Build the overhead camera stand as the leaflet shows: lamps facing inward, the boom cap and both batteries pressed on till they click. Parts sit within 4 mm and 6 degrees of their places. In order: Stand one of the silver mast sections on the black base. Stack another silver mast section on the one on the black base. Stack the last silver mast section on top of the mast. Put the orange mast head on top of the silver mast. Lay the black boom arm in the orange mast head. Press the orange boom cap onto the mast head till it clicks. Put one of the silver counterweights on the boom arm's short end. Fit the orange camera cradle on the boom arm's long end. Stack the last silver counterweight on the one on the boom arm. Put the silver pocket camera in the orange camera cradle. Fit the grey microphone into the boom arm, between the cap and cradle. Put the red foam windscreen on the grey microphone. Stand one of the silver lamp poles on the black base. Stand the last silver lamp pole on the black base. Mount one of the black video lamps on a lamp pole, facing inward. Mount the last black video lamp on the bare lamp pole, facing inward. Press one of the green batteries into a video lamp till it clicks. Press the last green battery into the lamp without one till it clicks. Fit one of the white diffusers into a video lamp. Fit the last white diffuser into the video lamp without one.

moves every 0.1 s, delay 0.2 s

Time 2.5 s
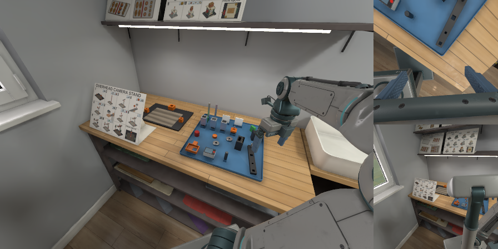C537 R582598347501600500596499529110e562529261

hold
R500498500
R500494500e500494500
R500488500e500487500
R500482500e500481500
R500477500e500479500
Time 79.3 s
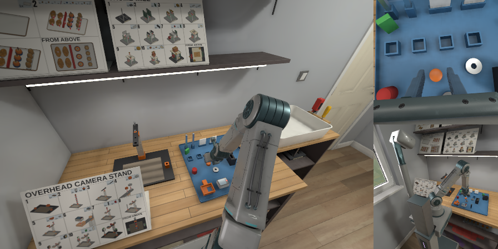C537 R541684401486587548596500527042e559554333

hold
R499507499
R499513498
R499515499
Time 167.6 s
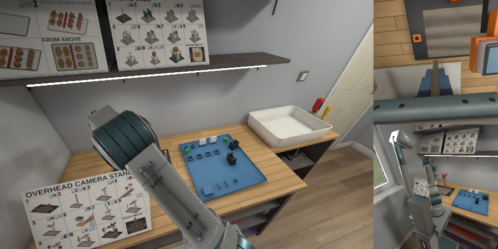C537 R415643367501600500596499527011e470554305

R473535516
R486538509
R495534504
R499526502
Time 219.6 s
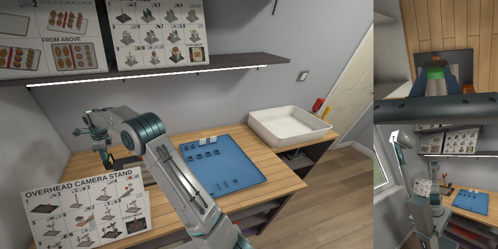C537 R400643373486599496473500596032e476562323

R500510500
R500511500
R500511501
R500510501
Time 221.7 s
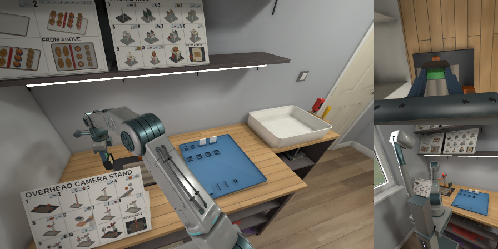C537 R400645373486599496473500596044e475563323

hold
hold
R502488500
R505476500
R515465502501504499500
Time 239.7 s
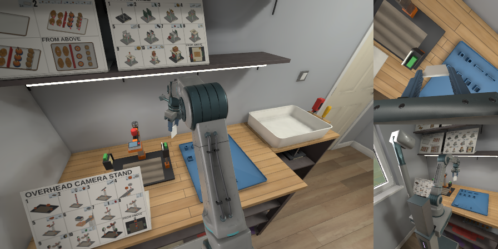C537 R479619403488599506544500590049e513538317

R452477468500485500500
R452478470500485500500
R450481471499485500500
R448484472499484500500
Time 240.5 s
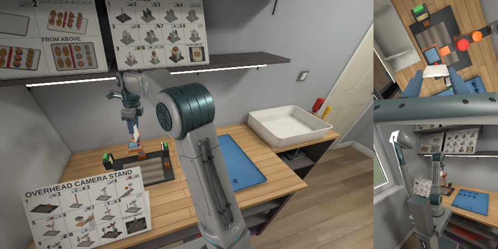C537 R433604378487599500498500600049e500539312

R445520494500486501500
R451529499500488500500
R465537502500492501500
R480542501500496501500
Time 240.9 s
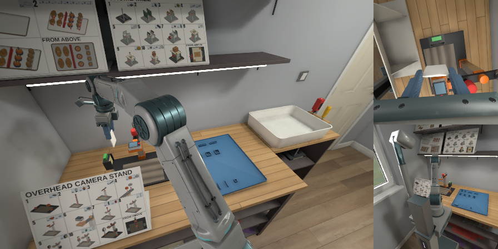C537 R412610375487599497479500598049e484551318

R493536501
R499527501
R500515500
hold
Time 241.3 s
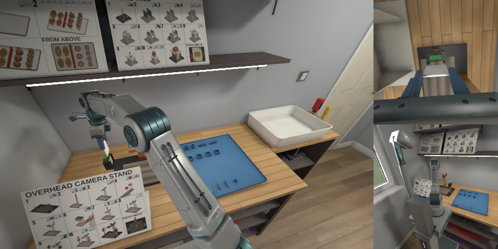C537 R404627375487599496473500596049e480557321

hold
hold
hold
R501501500
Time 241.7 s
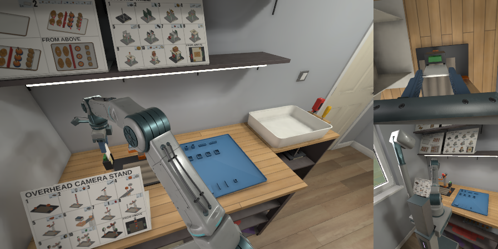C537 R404629375487599496473500596049e480557321

R500503500
R500504500
R500504499
R500504499
R500505500
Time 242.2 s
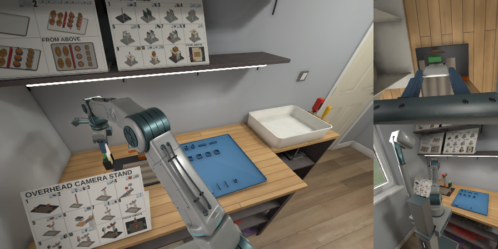C537 R404630375487599496473500596049e480557321

R500506500500499500500
R500506500
R500505500
R500505500
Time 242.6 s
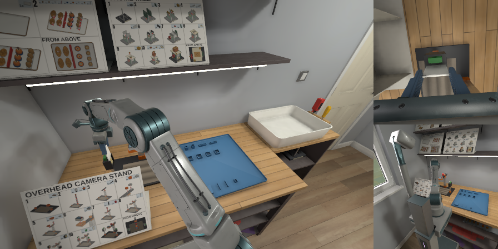C537 R404633375487599496473500596049e479558321

R501505500
R501506500
R500506500
R500506500
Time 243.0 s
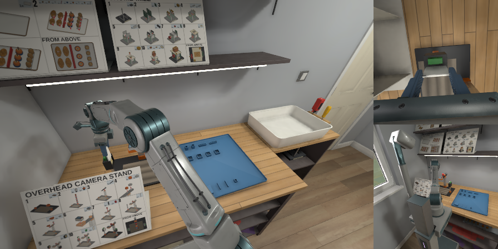C537 R404635375487599496473500596049e479558322

R500505500
R500505500
R500505500
R500506500
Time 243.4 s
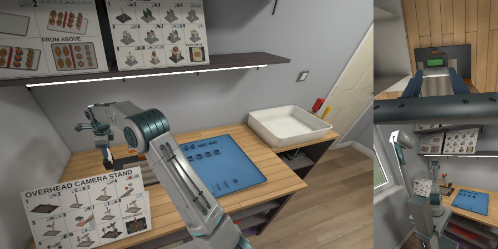C537 R404638375487599496473500596049e479559322

R501506500
R501505500
R500505500
R500506500
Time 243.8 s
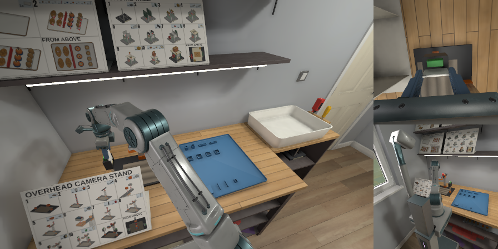C537 R404640375487599496473500596049e479559323

R500506500
R500505500
R500505500
R500505500
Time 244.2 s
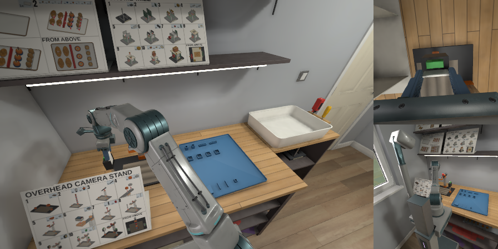C537 R404643375487599496473500596049e478560323

R500505500
R501505500
hold
hold
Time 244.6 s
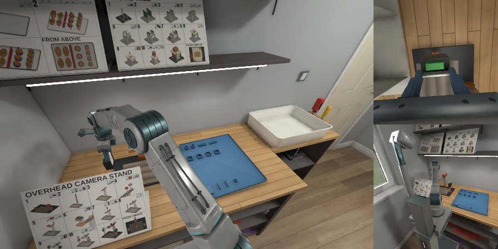C537 R404645375487599496473500596049e478560323

hold
R500500500
hold
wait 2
R500500500500500500512
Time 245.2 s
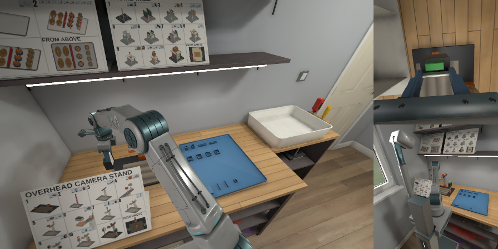C537 R404645375487599496473500596049e478560324

hold
hold
hold
hold
hold
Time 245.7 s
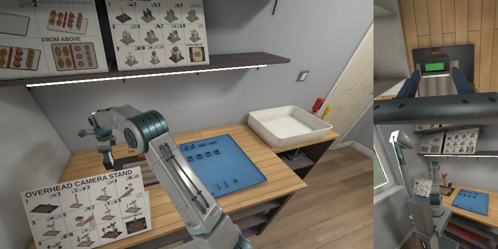C537 R404645375487599496473500596061e478560323

R501490495499500504500
R502479488498500508500
R503466482497500512500
R503458478496500515500
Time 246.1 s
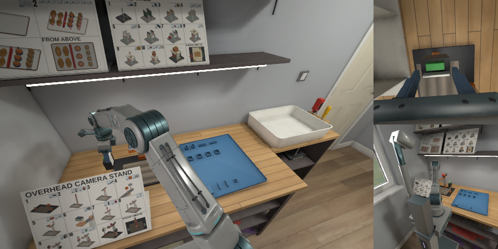C537 R405642373483598495473500596061e482556322

R502454477495500516500
R503455478495500515500
R502464482496500512500
R501475487497500508500
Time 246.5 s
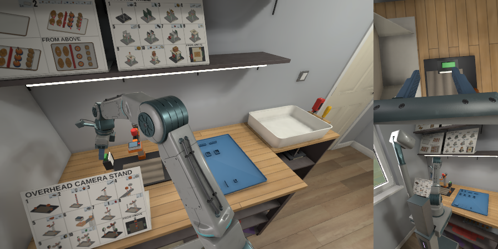C537 R405624364462592490473500596061e496543317

R500488493498499504500
hold
R500500500
hold
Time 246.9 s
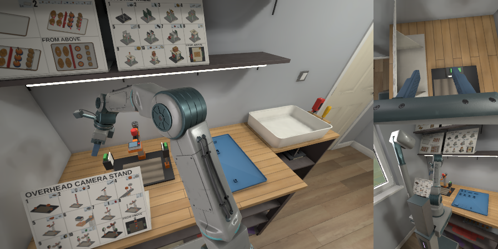C537 R406615359452587486473500596061e501540314

hold
hold
hold
hold
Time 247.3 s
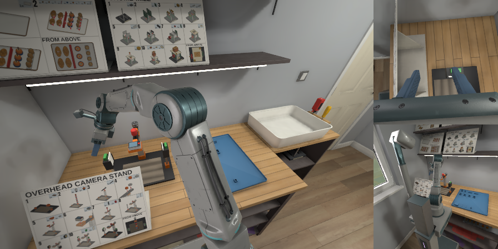C537 R406615359452587486472500596061e501540314

hold
hold
hold
hold
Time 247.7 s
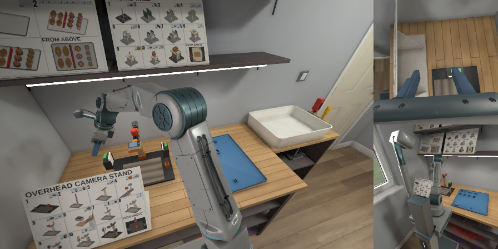C537 R406615359452587486472500596061e501540314

done
